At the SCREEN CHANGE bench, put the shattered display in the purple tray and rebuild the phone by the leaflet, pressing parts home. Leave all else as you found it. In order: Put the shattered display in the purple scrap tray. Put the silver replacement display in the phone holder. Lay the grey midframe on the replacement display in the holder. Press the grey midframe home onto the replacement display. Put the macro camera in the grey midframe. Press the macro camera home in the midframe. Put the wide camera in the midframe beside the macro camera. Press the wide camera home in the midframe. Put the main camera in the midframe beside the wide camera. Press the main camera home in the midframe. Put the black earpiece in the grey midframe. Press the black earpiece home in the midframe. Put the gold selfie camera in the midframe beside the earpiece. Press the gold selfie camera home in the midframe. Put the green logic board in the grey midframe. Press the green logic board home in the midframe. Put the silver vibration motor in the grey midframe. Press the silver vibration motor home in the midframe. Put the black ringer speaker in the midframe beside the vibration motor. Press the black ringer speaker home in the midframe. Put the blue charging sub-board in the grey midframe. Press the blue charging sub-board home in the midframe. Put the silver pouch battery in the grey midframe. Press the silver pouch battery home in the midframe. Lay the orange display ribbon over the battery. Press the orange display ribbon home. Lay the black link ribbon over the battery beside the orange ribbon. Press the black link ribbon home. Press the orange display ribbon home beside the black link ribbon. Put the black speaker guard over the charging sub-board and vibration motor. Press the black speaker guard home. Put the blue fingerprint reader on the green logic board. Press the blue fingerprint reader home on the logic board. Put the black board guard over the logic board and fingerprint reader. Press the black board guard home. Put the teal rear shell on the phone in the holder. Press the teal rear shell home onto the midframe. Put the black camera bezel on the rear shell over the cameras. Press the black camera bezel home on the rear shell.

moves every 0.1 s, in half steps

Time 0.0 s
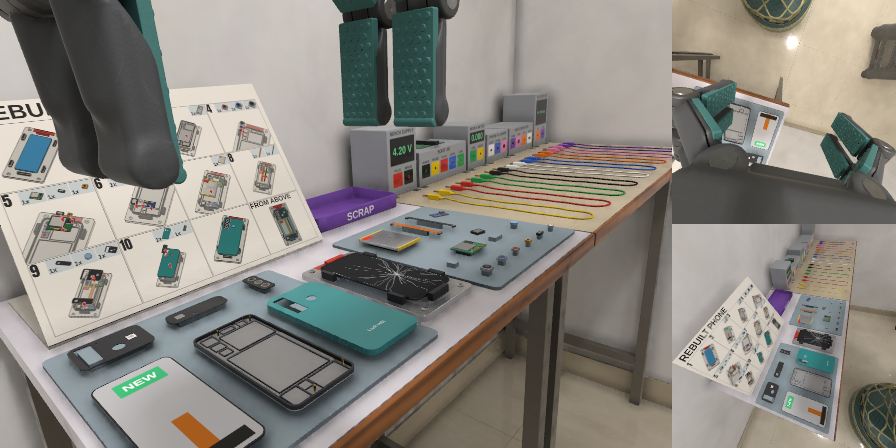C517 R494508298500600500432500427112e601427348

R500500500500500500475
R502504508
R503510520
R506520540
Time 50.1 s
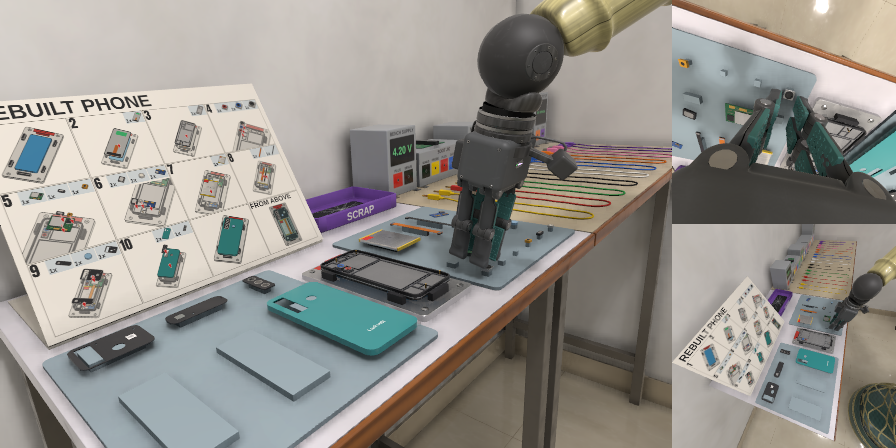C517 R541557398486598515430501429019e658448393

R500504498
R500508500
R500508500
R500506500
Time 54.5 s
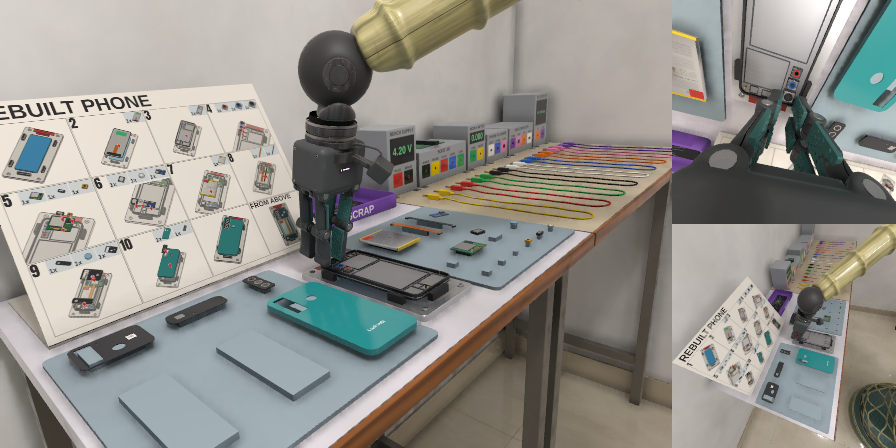C517 R491557407486598514430500429017e611454393

hold
hold
R498496502
R498492502500500498500
R496494504498500496500
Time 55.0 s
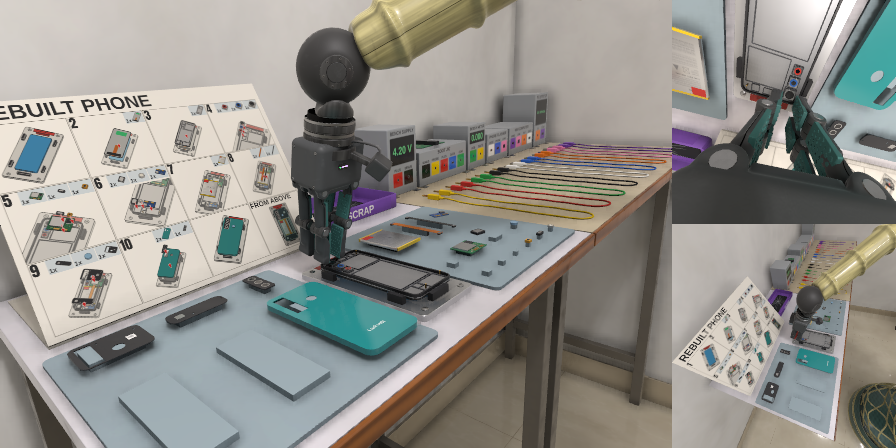C517 R491556407487598514430501429017e611454393

R494498506496500496500
hold
R498500500
hold
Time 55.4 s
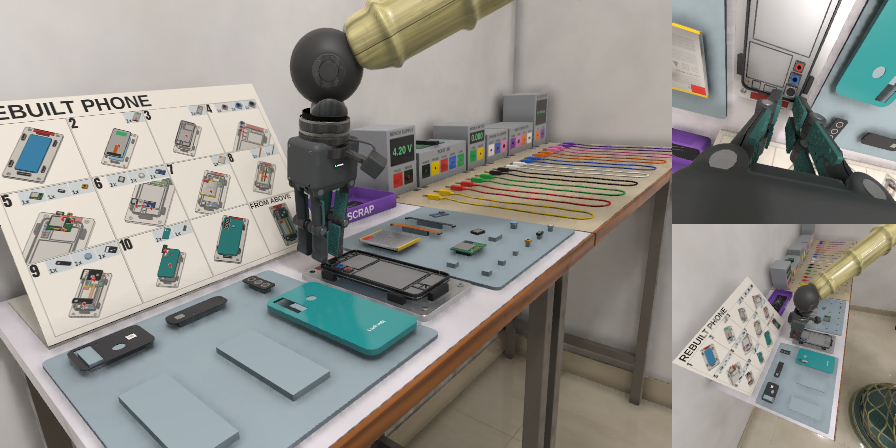C517 R490556408488599512430501429017e609456394

R498498498500500500483
R500500500
hold
hold
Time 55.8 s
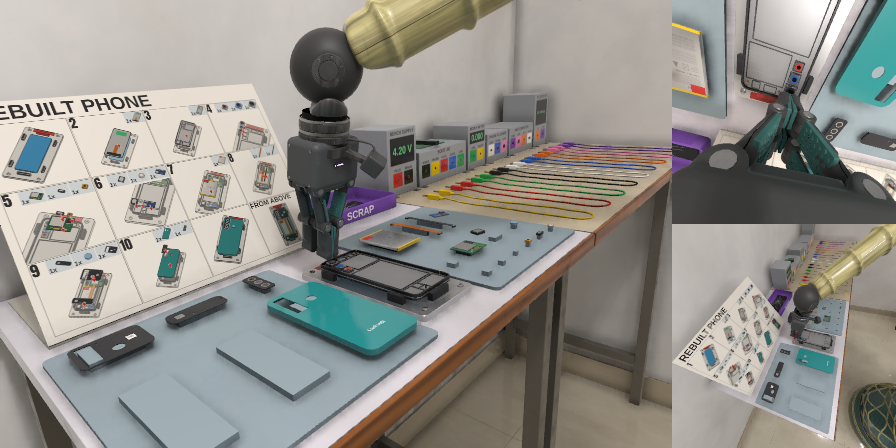C517 R490556408488599512430501429000e609456394

R498502500
R498510500502500502500
R500514500e500506506
R500516500502500502500
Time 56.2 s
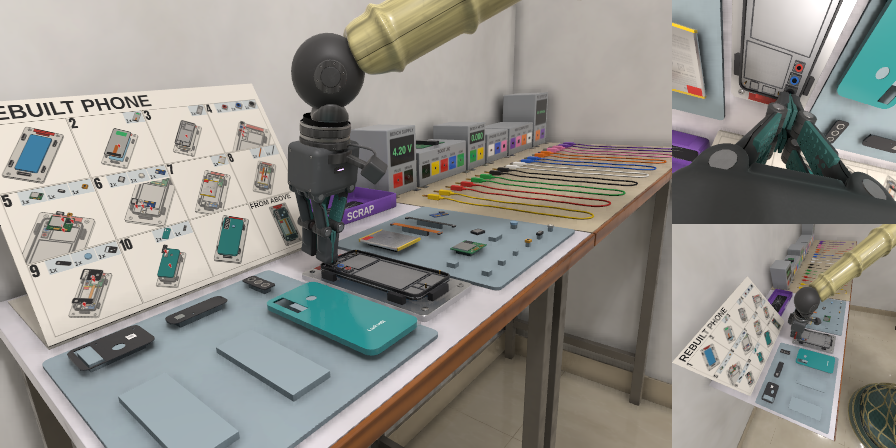C517 R490557408487598513430500429000e609456394

R500518502502500502500
R498524502502500502500
R498526502
hold
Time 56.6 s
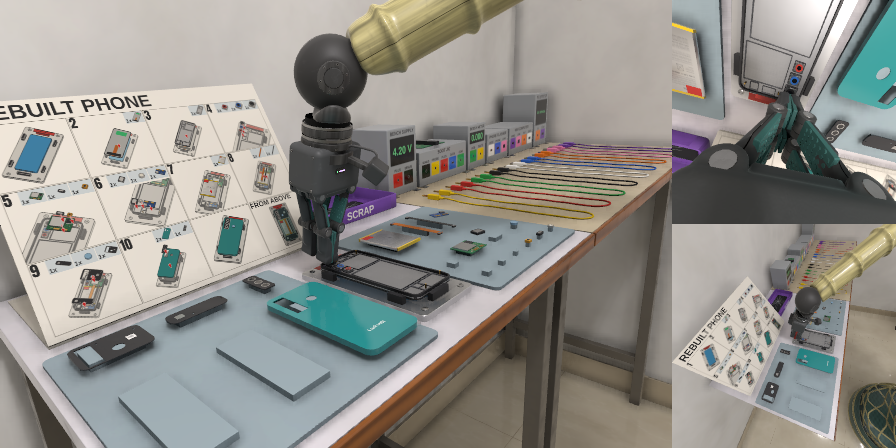C517 R490557408486598514430500428000e609456395

hold
hold
R500514500500500500500
R504500500498500498500
R522482503498496498500
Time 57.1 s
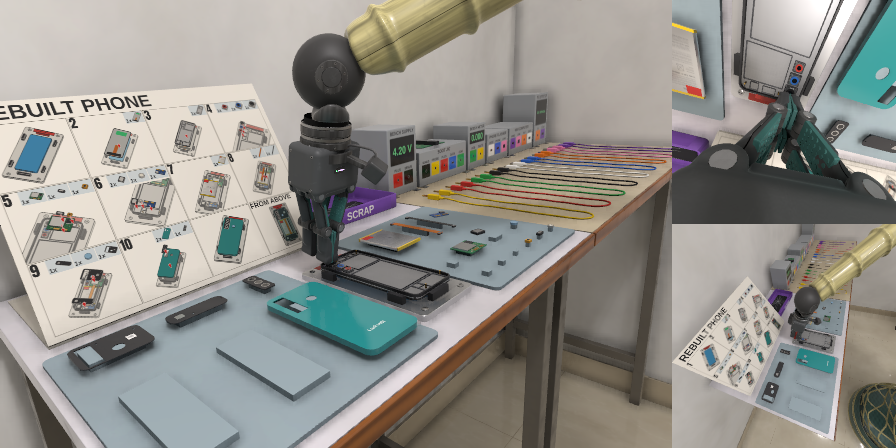C517 R490557408487598513430500428000e610456395

R546468508500486498500e555494514
R568472511500464500500e585508533
R582492513498446498513e600524546
R593500516498440498500e612536549
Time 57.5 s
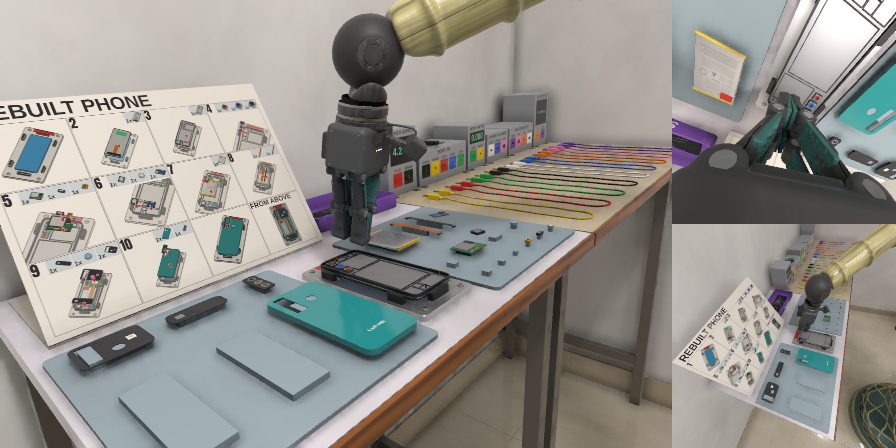C517 R504553410485599509450500413000e626458401

R601498516500440498500e618542545
R606498514500440498500
R605500516498440498500
R603502516498442496500
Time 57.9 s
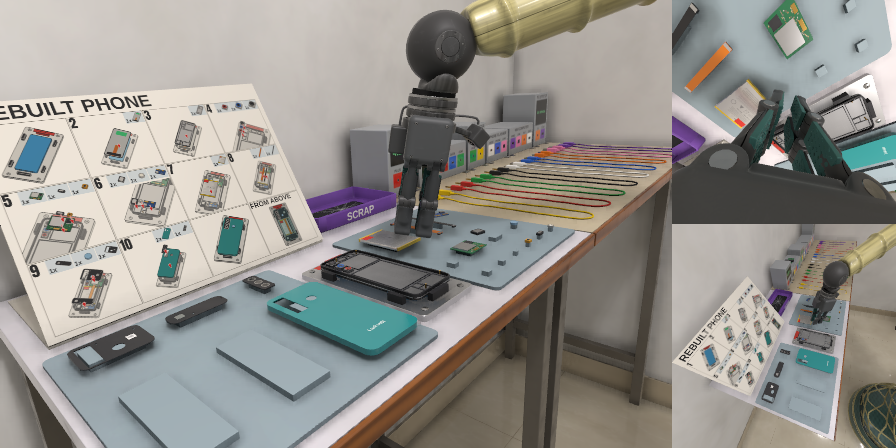C517 R526552414483599501494500400013e653467410

R605500516500440496500e609560522
R607500516500440496500
R605500518500440498500
R599500516500440498500
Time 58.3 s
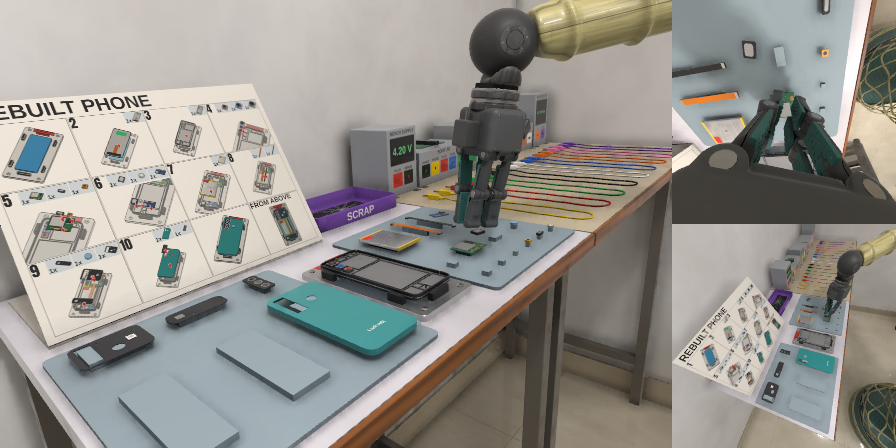C517 R550552418485599495538501408013e677480413

R596502514500442496500e582560501
R576504511500452496500e560550500
R556508508500462496500e542538500
R538514506500480496500
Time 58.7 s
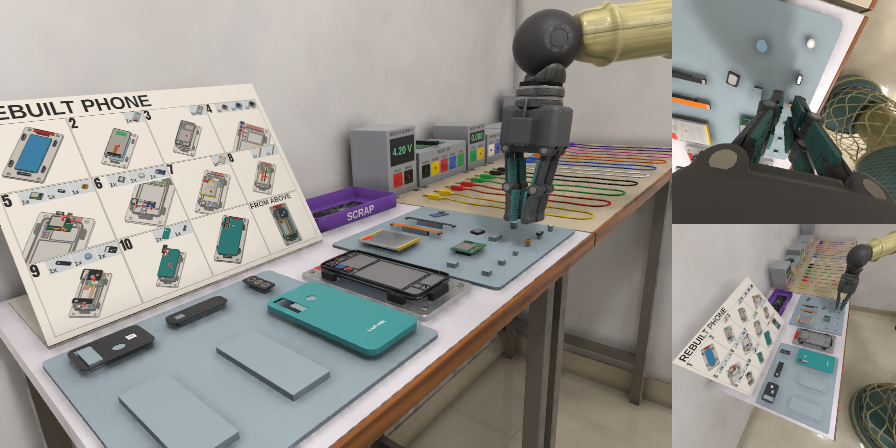C517 R567554421489599490570501428013e693492414

R526518503
R512516502
R502512500
R498508498
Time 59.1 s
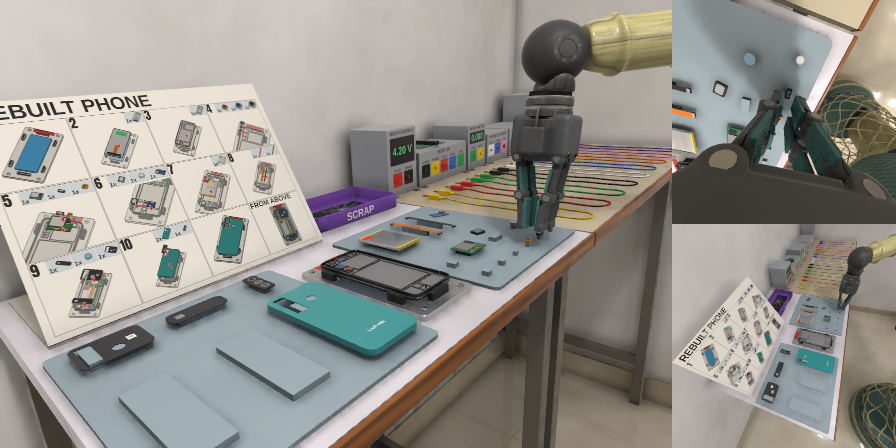C517 R570557422490599490571500430013e695495414

R500504498
hold
hold
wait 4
R498498498
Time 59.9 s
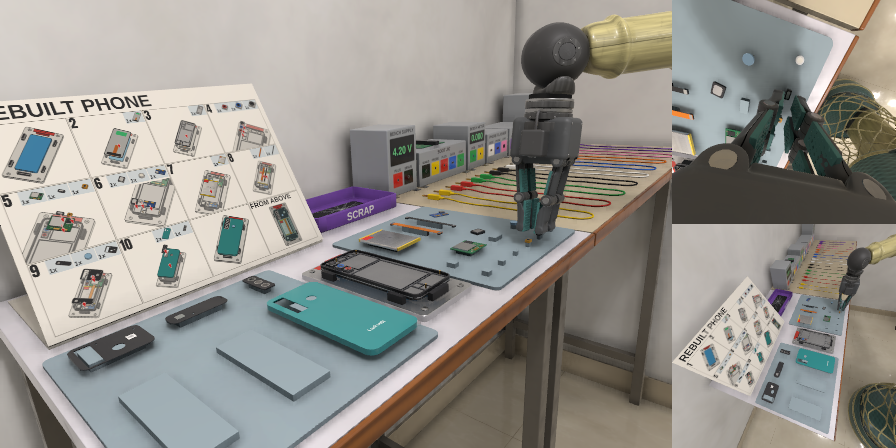C517 R570558421491599490571500430013e695495414

hold
hold
hold
R498504500
R498508500
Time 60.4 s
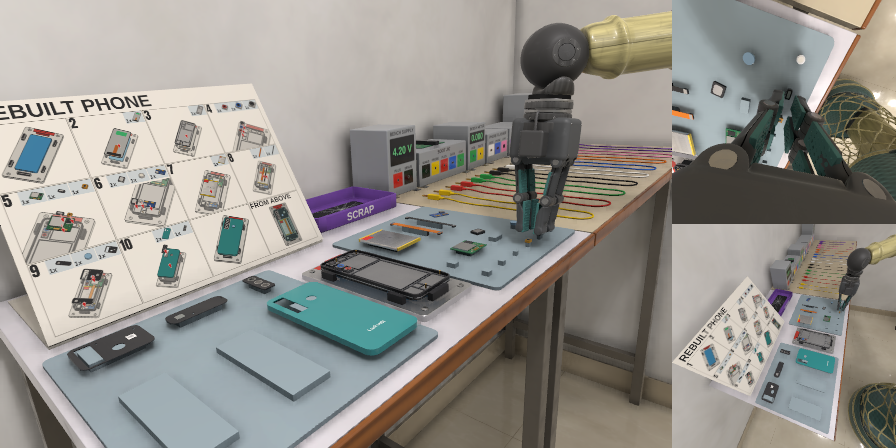C517 R570558421491599490571500430013e695495414

R500508500
R500506498
hold
R498502498
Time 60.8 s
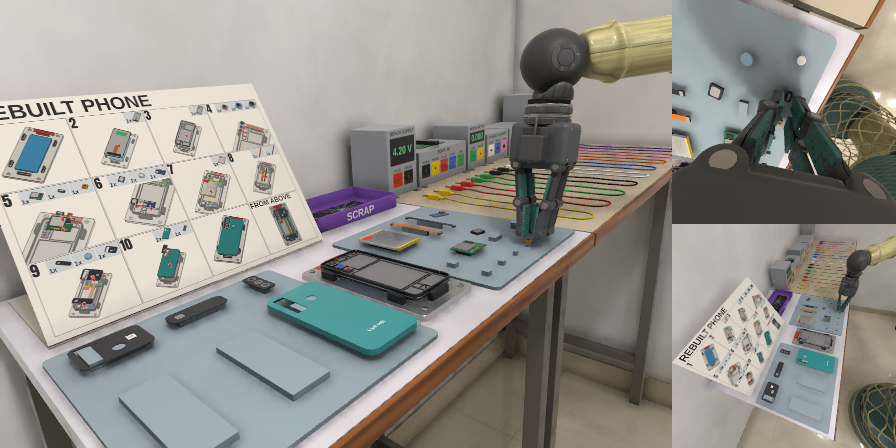C517 R570559421491599490571500430013e695495414

hold
hold
R500498500500500500494
hold
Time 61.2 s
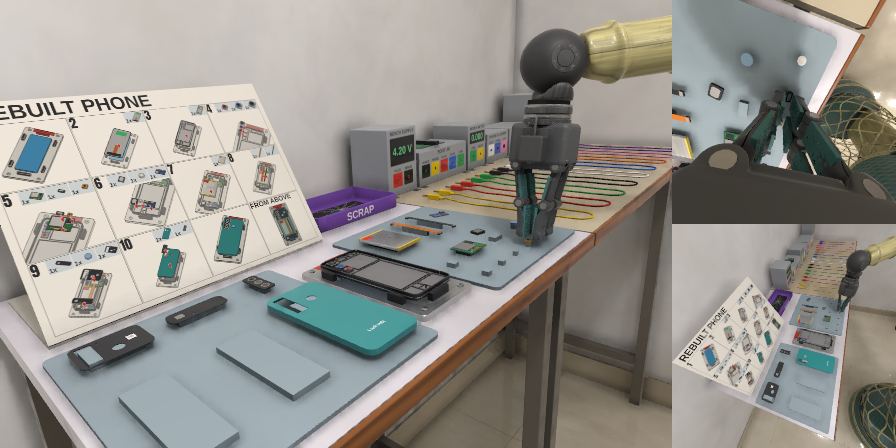C517 R570560421491599490571500430006e695495414

hold
hold
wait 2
R500486498
R494474498
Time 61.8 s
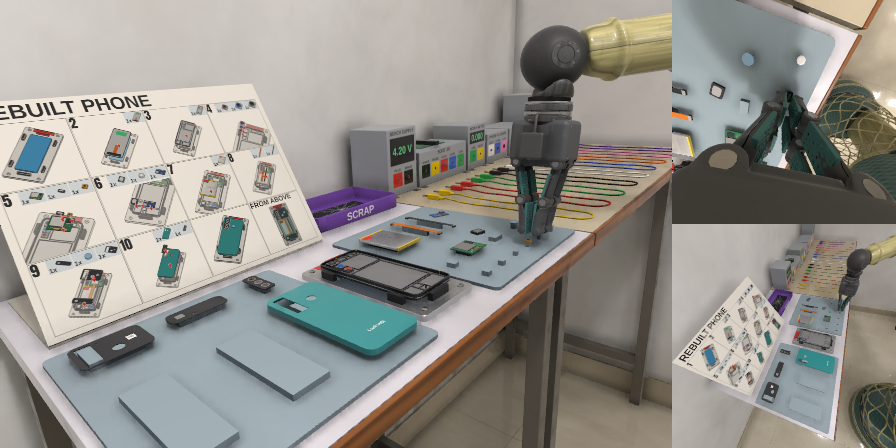C517 R570558421491599490571500430006e695495414

R468466493
R438468487
R413482482e417454511
R401494480
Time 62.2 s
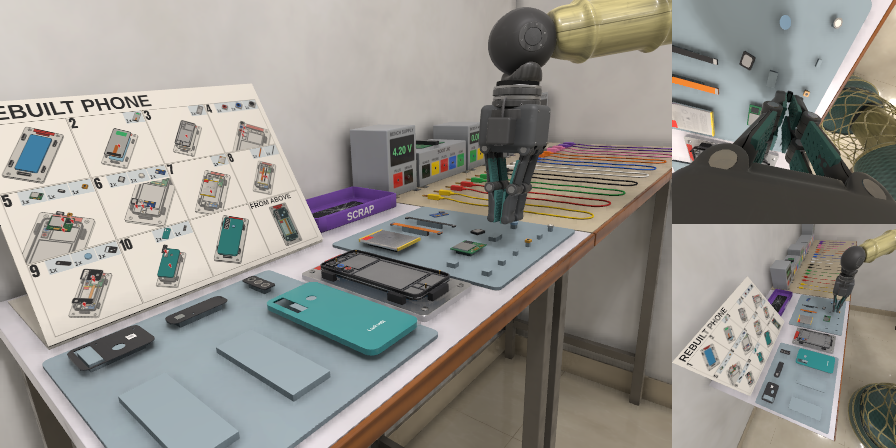C517 R558552419491599490571499430006e683486415

R399500482
R397500480
R397498478e400472504
R397500480e400480502
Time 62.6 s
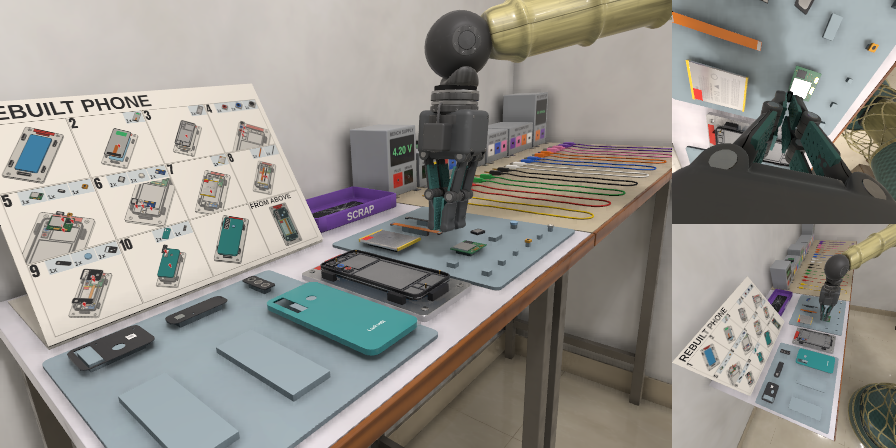C517 R533552414491599490571499430006e660477415

R397502482e398482498
R397500480e400486494
R397498480e400490492
R401500482e404494490
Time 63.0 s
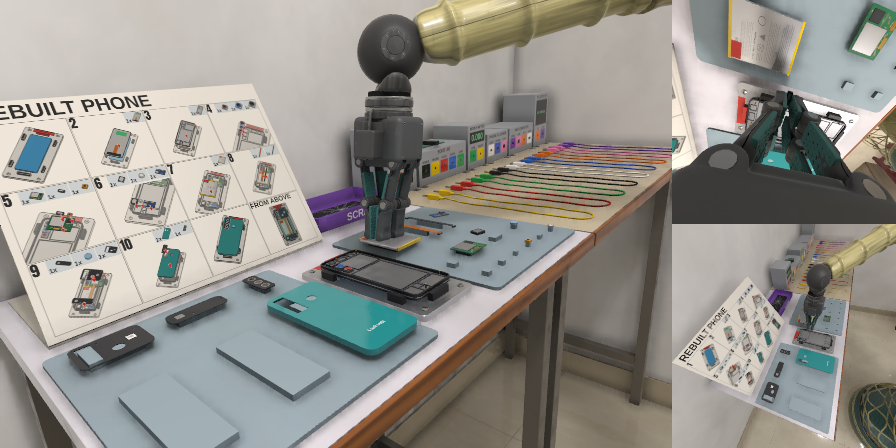C517 R510552410491599490571499430006e636474414

R411502482e414498488
R425506485
R448508492
R466510495
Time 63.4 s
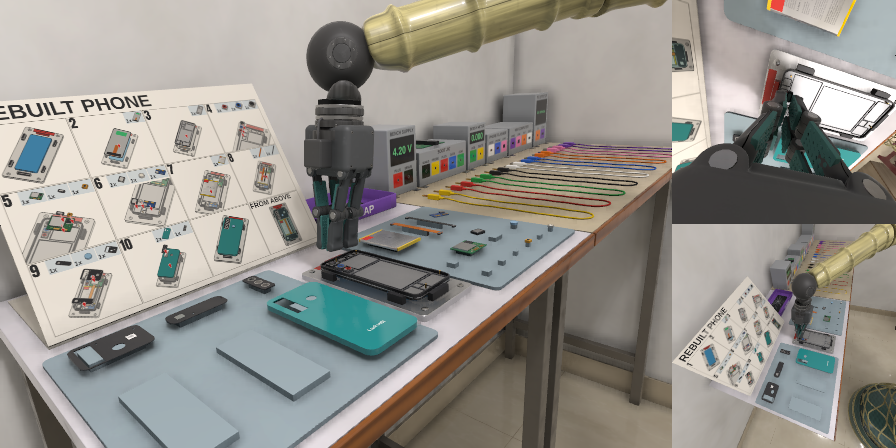C517 R496554407491599490571499430006e620474411

R482512497
R494510500
R500506500
R500504500
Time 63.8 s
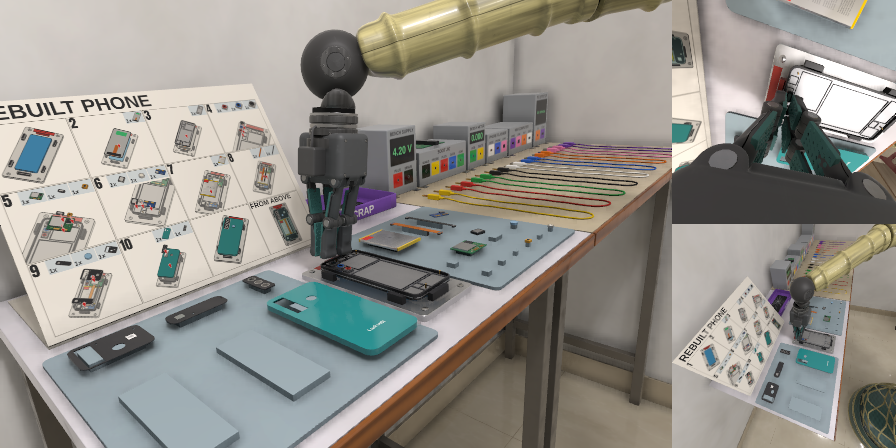C517 R494556406491599490571500430006e617475411

hold
hold
hold
R502502498
R502504498
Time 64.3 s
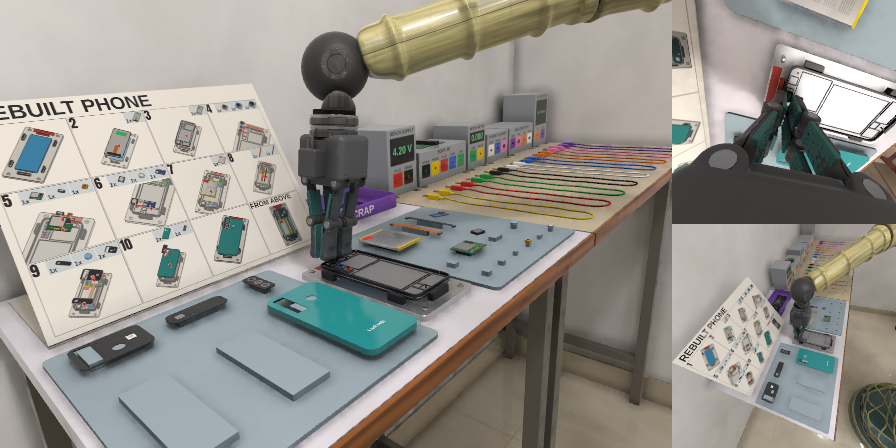C517 R494557406491599490571500430006e617475411

R500504500
R500504500
hold
hold
hold
